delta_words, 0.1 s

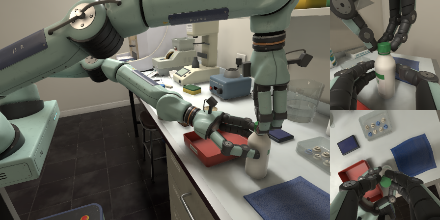R 226 244 445, 10 99 5, -13 6 -99, 14, tips 0 -20 176, 15 8 177, -15 24 178. L 215 314 449, 77 19 -61, -62 1 -78, 45, tips 0 35 176, 15 -32 177, -15 -33 178. Camera 401, -3 41 91, 100 6 0

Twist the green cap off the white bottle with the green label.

R away 1 tipnear 2 ccw 22 tipright 2 close 13t500505499i500503501m500489497 L down 1 away 1 tipaway 0 close 15t500477493i500516496m500517495
